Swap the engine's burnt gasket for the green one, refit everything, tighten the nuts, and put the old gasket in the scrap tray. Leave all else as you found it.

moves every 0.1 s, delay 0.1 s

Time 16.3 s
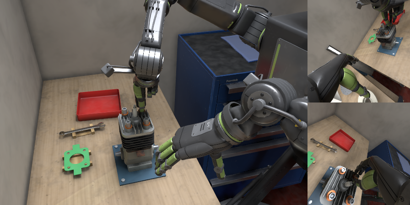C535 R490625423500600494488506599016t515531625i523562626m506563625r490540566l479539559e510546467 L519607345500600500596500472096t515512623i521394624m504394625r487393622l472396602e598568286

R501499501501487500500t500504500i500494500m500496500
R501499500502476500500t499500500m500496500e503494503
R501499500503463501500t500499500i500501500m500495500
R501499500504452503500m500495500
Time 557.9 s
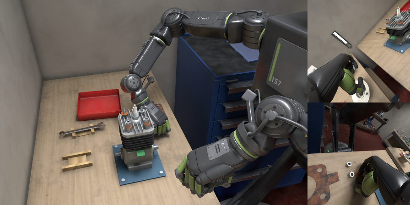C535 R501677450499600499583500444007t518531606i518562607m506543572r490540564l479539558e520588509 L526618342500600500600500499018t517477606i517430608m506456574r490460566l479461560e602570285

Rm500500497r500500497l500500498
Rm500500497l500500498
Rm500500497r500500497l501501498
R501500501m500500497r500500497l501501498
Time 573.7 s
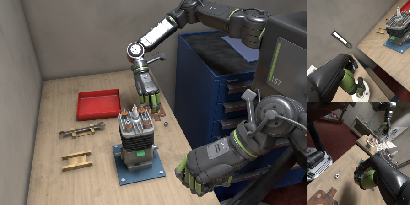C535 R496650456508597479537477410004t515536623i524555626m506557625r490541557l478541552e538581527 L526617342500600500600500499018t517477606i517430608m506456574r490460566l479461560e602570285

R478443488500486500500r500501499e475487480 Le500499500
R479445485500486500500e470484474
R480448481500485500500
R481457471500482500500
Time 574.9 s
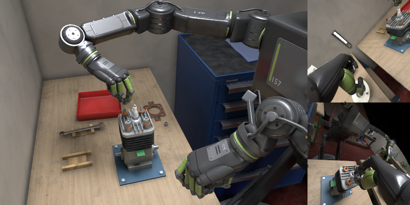C535 R476616419520597489588477458004t515536623i524555626m506557625r490542556l478541551e504571473 L526618342500600500600500499018t517477606i517430608m506456574r490460566l479461560e602569284

hold
hold
hold
hold
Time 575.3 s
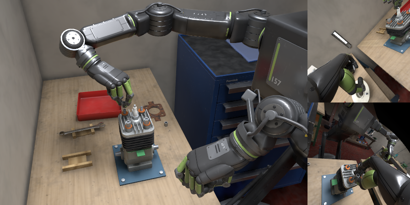C535 R476618419520597489588478458004t515536623i524555626m506557625r490542556l478541551e504573473 L526618342500600500600500499018t517477606i517430608m506456574r490460566l479461560e602569285

R501503501
R501508502
R501508501
R501505500
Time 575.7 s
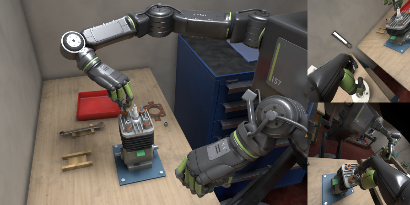C535 R476621419520597489588478458004t515536623i524555626m506557625r490542556l478541551e504574473 L526618342500600500600500499018t517477606i517430608m506456574r490460566l479461560e602569285

R501504500
R502504500
R502503500
R501502500
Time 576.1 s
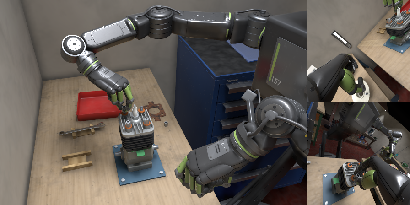C535 R476623419520597489588478458004t515536623i524555626m506557625r490542556l478541551e504575473 L526618342500600500600500499018t517477606i517430608m506456574r490460566l479461560e602569285

R501502500
hold
hold
R502499500500511500500
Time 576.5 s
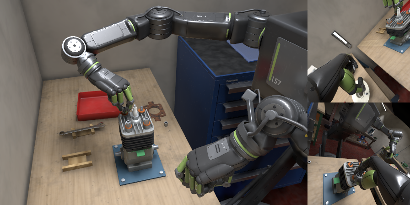C535 R476624420519597489588478458004t515537623i524555626m506557625r490542556l478541551e504576473 L526618342500600500600500499018t517477606i517430608m506456574r490460566l479461560e602569285

R502499501500524500500e507497534
R503500501501538501500e515501554
R503500501502548502500t501511497i498493497m499495498r500501500
R503499501503552503500t501512496
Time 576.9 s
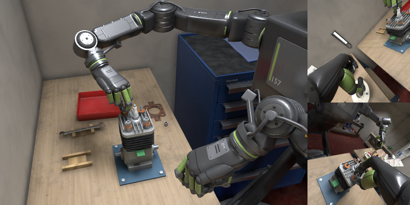C535 R476624420513598484562479425004t515536623i524555626m506556625r490542556l478541551e507575487 L526618342500600500600500499018t517477606i517430608m506456574r490460566l479461560e602569285

R503499500504552502500e530489550
R503500499504545501500
R502500499504538500500t502512496
R501499498504535500500
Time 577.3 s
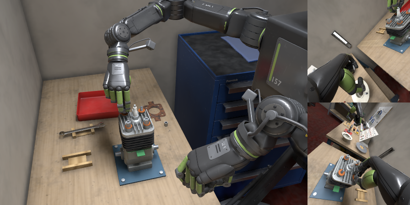C535 R476623420500599485504485401003t515537623i524554625m506556625r490543556l478541551e519572509 L526618342500600500600500499018t517477606i517430608m506456574r490460566l479461560e602570285

R501499498504533499500
R501499499503531499500e503482499
R501499499504530498500e500485497
R501499499504531498500e495497493
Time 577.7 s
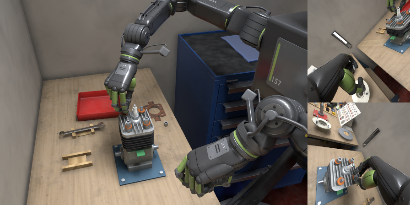C535 R476623420496600492452491413003t515537623i524554625m506556625r490543556l478541551e523565512 L526617342500600500600500499018t517477606i517430608m506456574r490460566l479461560e602570285

R500499499503535497500e491507491
R500499499503538497500
R500499499503542496500
R500499499502548496500
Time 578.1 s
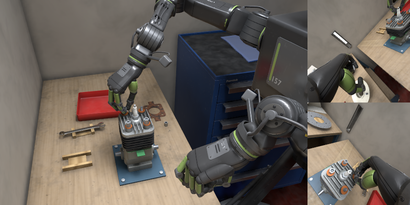C535 R477624420499600499414499449003t515537623i524554625m505556625r490543556l478541551e520565508 L526617342500600500600500499018t517477606i517430608m506456574r490460566l479461560e602569285

R500499499501552496500e479488460
R500499500500553497500
R500499500500553499500e483491455
R500499500500553500500
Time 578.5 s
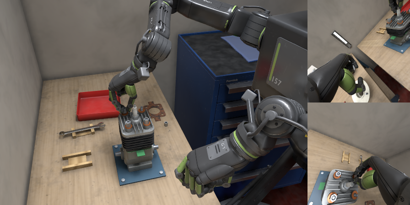C535 R477624419504600498403505524004t515536624i524554625m505556625r490543556l478541551e511561492 L526618342500600500600500499018t517477606i517430608m506456574r490460566l479461560e602569285

R501499500500553500500e488498455
R501500500501553501500e492492454
R501500499503553501500e497484451
R501499499504553501500e500485451
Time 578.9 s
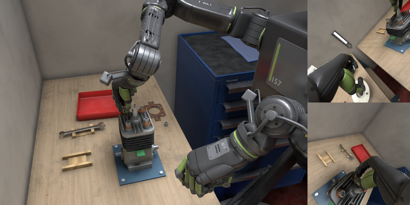C535 R477624419501600497450503586004t514536624i524554625m505556625r490543556l478541551e507558473 L526617342500600500600500499018t517477606i517430608m506456574r490460566l479461560e602570285

R501499499504547501500e501493460
R501499500504535500500e502496469
R501499500502521500500
R502499500500509500500
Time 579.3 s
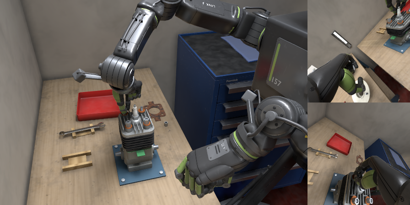C535 R476624419500600504510496599003t514537623i524555625m505556625r490543556l478541551e507554456 L526618342500600500600500499018t517477606i517430608m506456574r490460566l479461560e602570285

Rt503513496i498492497m500494497
hold
Rt503512496
R502499501500499500500t501506498i499496499m500497499
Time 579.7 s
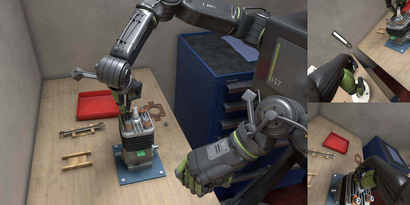C535 R477624419500600503514497599003t515537624i524555625m505556625r490543556l478541551e507554455 L526618342500600500600500499018t517477606i517430608m506456574r490460566l479461560e602570285

Rt500499500i499500500m500501500
R501499501500498500500t499497500i500502500m500503500
Rt499496500i500504500m500505500
R502499502498491500500t500496500e502493503
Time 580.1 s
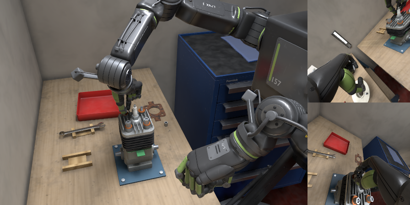C535 R477624419500600504512496599007t515535624i524557626m505558625r490543556l478541551e507554455 L526618342500600500600500499018t517477606i517430608m506456574r490460566l479461560e602570285

R501499502497480500500t500499500i500503500
R501499502496466500500
R500499502495452499500t501500500i500503499m500501500r500499502l500500502
R500499502495445498500t500499500r500498506l500499503e506490539
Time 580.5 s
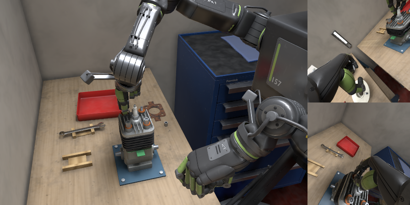C535 R477624419499600500482500598013t515533624i524560626m506561625r490543556l478541551e508550460 L526618342500600500600500499018t517477606i517430608m506456574r490460566l479461560e602570284

R500499502496444497500i499502500r500499505l501498506
R501499501498444498500m501501500r500499503l500499504e507506549
R501499500500443500500t500499500r500500502
R501499500500443501500r500500502l500500502
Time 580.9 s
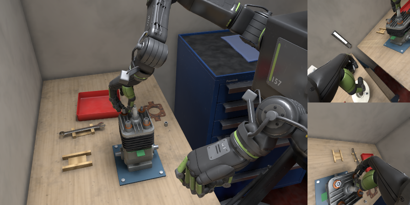C535 R477624419505600496409506542015t515532624i524563626m506562625r490541562l478540556e511548479 L526618342500600500600500499018t517477606i517430608m506456574r490460566l479461560e602570285

R501499501500443502500r500500502
R501499501499447504500r500500502e517515544
R501499501498452505500r500500502l500500502
R501499501498457504500
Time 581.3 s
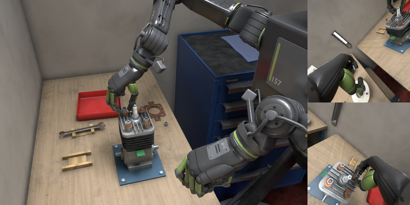C535 R477624419501600499408500461016t515531624i523563626m507563625r490541564l478540558e517555500 L526617342500600500600500499018t517477606i517430608m506456574r490460566l479461560e602570285

R501500502497463503500r500499501
R501499502496468503500r500499501l501499501
R500499501496470503500
R500499501497470502500e501523508
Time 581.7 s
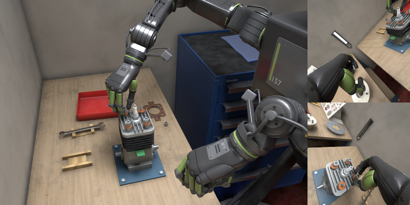C535 R476623420496600494442493419016t515531624i523563626m507563625r490540566l479539560e522561510 L526618342500600500600500499018t517477606i517430608m506456574r490460566l479461560e602570285

R500499501497469502500e497530504
R500499502496469501500e496529501
R500499501496469501500e492527494
R500499501496464501500e486529485 Le500500500
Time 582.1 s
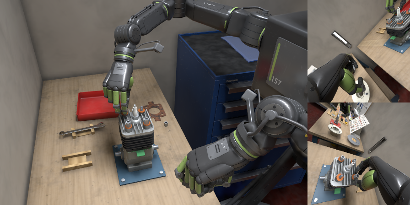C535 R476623420498599487483487402016t515531624i523563626m507563625r490540566l479539560e522571512 L526618342500600500600500499018t517477606i517430608m506456574r490460566l479461560e602570285

R500499500495455500500
R500499499494449499500
R499498498495445498500
R499498498497447498500
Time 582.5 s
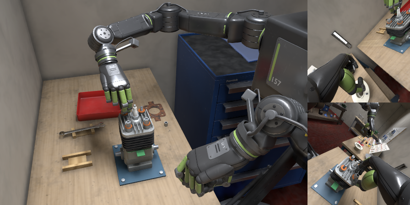C535 R476624420509598482549479415016t515531624i523563626m507563625r490540566l479539560e513581500 L526617342500600500600500499018t517477606i517430608m506456574r490460566l479461560e602569285

R501498497499458499500e479497438
R502498498501472500500
R502497500501486501500
hold
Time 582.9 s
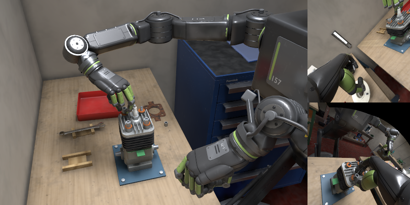C535 R476624419520597487586477454016t515531624i523563626m506562625r490540566l479539560e505582476 L526618342500600500600500499018t517477606i517430608m506456574r490460566l479461560e602569285

hold
R501499501
hold
hold
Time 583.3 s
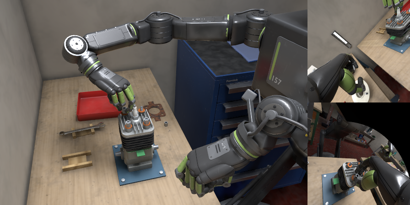C535 R476624419519597488586477455016t515531624i523563626m506562625r490540566l479539560e504582475 L526618342500600500600500499018t517477606i517430608m506456574r490460566l479461560e602569284

R501500500
R501500501
hold
hold
hold
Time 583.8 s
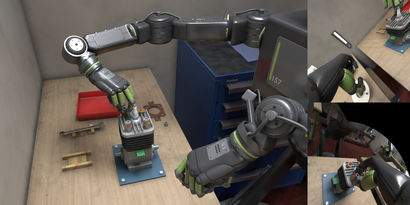C535 R476624419519597488586477455016t515531624i523563626m506562625r490540566l479539560e504582475 L526618342500600500600500499018t517477606i517430608m506456574r490460566l479461560e602569285

hold
hold
hold
hold
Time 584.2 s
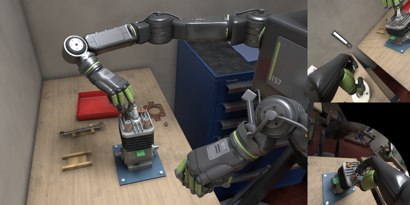C535 R476624419519597488586477455016t515531624i523563626m506562625r490540566l479539560e504582475 L526618342500600500600500499018t517477606i517430608m506456574r490460566l479461560e602569285

R502499500500501500500t500503501i500494500m500496501
hold
R502499501500501500500t500504500i500494499m500495500
R501499501500504500500t500506500i500494500m500494500
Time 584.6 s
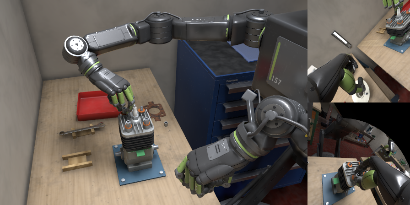C535 R476624419519597488586477454011t515533625i524559626m506560626r490540566l479539560e504582475 L526618342500600500600500499018t517477606i517430608m506456574r490460566l479461560e602569285

R501499501500513500500t500501500i500499500m500494500e503497517
R502499501501525501500t500504499i500498499m500499499
R503499502502540502500t501509497i499496498m499498498r500500498l500501498
R503498502502551502500t502515495i498493497m499497497r500500497l501500497
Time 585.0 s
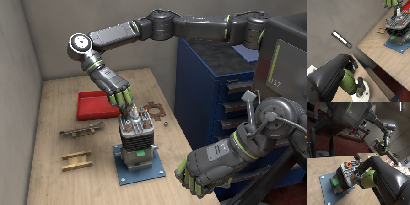C535 R476624419516598486575478437007t514534625i524557626m507555626r490540566l479539560e506581484 L526618342500600500600500499018t517477606i517430608m506456574r490460566l479461560e602570285

R503499501503554502500t503515495i498492497m500495497e531493558
R503498499504552502500t503514495i498491496m500494497r500500497l501500497
R503498498504545501500i498491497r500500497e522483529
R502498498504538500500l500500497
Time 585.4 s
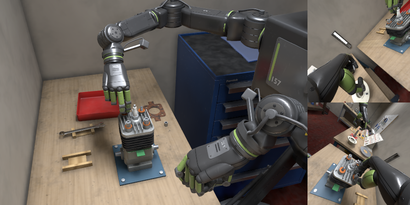C535 R476624420502599484510484402004t514537624i524556625m506556625r490540563l480539557e518578508 L526617343500600500600500499018t517477606i517430608m506456574r490460566l479461560e602569285

R502498498504534500500r500500497l500500498
R501498498504532499500
R501498499504532498500m500495498r500501497l500501498
R501498499504534498500t503513496i498493497m500496499e496485493
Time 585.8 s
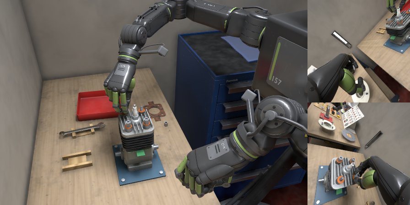C535 R476624420496599490464490407004t514536624i524555625m506555624r490540560l479539554e523573513 L526618342500600500600500499018t517477606i517430608m506456574r490460566l479461560e602569285

R501498499503535498500i498492497l500501498
R500498499503539497500t503514495r499501499
R500498499502544495500m500495498l500501499
R500498499502549495500r499501499e479487465
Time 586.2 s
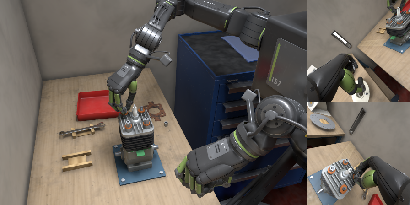C535 R477624420499600498418498443004t514536624i524556625m506555625r490541557l479540552e520568509 L526617342500600500600500499018t517477606i517430608m506456574r490460566l479461560e602569285

R500498500501554496500
R500498500501557497500e479488455
R500498500500557498500t503515495m499496498r500502499l500501499
R501498500501557500500e484496452
